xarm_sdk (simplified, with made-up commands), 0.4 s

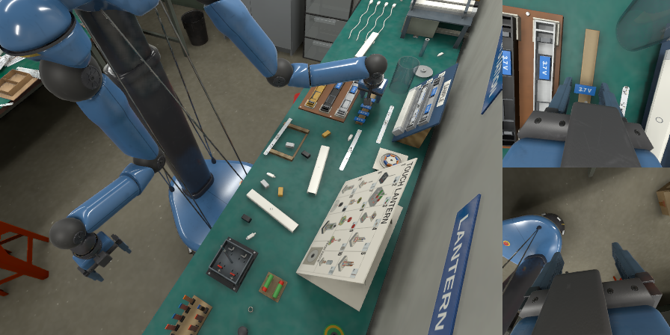R 167 -483 68, 1 -5 -100, 0 -100 5, 94. L 486 582 28, -3 37 -93, 100 8 0, 53. Base. Camera 727 -350 908, -41 37 -83, 78 61 -12
right.set_servo_cartesian([166.7, -482.8, 67.9, 177.2, -0.7, 0.1])
right.set_gripper_position(850)
left.set_servo_cartesian([485.9, 582.1, 27.7, 179.8, -21.9, 94.7])
left.set_gripper_position(480)
base.move(0.0, 0.0, 0.0)

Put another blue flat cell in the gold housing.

right.set_servo_cartesian([166.6, -482.8, 67.9, 177.2, -0.7, 0.1])
left.set_servo_cartesian([486.2, 582.0, 28.1, 179.9, -22.0, 94.6])
left.set_gripper_position(289)
base.move(0.1, 0.1, 0.0)
